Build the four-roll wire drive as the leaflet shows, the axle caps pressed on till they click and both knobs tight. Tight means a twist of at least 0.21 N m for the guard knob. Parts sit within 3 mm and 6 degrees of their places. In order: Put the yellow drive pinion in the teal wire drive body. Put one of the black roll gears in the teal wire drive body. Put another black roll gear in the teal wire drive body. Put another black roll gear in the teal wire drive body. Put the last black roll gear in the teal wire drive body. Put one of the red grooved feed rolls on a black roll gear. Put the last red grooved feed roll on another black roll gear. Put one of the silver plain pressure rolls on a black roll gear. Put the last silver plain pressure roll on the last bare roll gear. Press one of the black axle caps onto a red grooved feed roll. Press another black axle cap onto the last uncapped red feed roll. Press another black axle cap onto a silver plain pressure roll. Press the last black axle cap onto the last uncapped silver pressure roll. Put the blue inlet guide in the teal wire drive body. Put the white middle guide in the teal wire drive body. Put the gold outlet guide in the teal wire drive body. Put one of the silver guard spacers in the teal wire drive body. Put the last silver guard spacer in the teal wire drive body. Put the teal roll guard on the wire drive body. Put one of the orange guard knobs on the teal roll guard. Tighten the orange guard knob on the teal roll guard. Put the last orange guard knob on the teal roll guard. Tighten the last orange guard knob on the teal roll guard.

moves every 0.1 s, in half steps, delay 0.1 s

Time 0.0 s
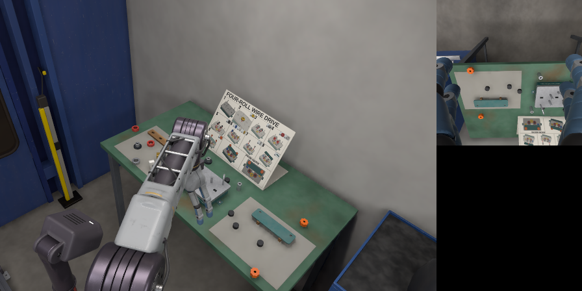C540 R497695415501600500429501570126t518426647i518574647m482574647r482426647e475637324

hold
B500502500
B500508500
B500517500
B500526500
B500534501
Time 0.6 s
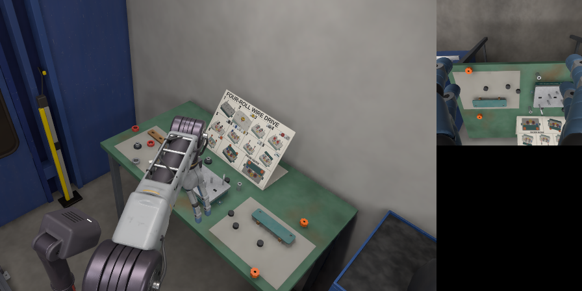C540 R494695417501600500429501570126t518426647i518574647m482574647r482426647e473637326

B500541501
B500548501
B500555500
B501561500
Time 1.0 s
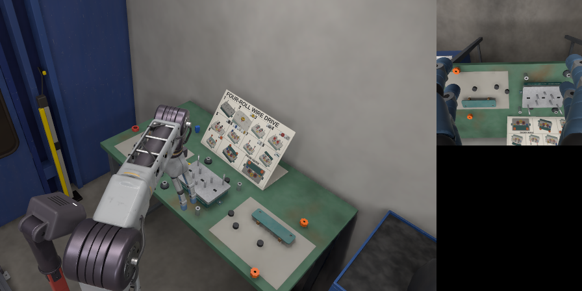C540 R483695429501600500428501570126t518426647i518574647m482574647r482426647e462637337

B501566501
B500569501
B500572501
B501574501
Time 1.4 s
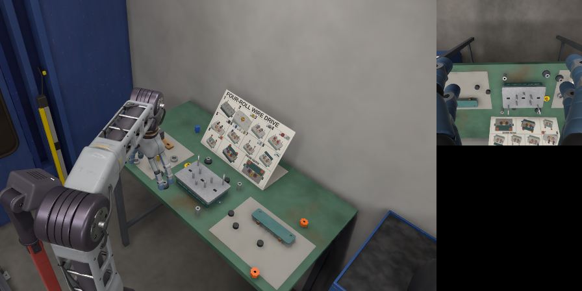C540 R463695448501600500428501570126t518426647i518574647m482574647r482426647e443637356

B501575501
B500574501
B500573501
B501572501
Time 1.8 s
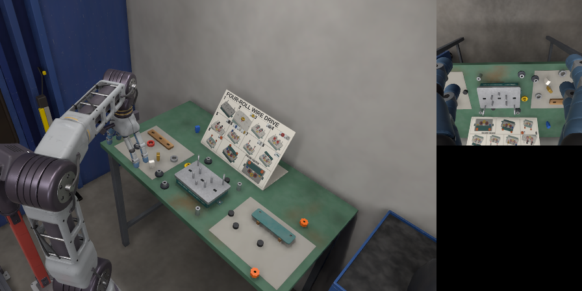C540 R441695469501600500428501570126t518426647i518574647m482574647r482426647e420637377

B501569500
B500564500
B501559501
B501553501
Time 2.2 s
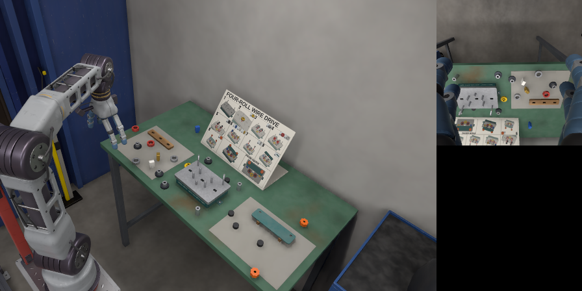C540 R420695489501600500428501569126t518426647i518574647m482574647r482426647e400637397

B500547501
B500540500
B501532500
B501524500
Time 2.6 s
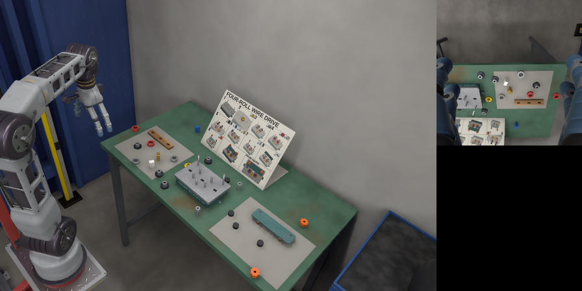C540 R405695504501600500428501569126t518426647i518574647m482574647r482426647e385637412

B500515500
B500507500
hold
hold
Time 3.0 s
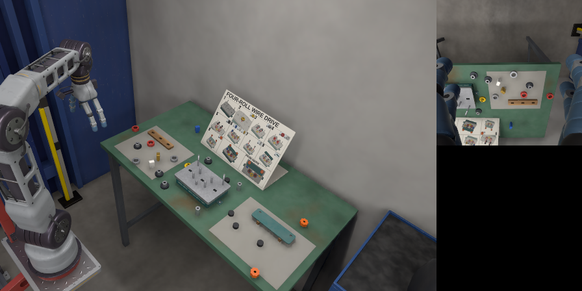C540 R400695508501600500428501569126t518426647i518574647m482574647r482426647e380637417

hold
hold
hold
E493500
E471500
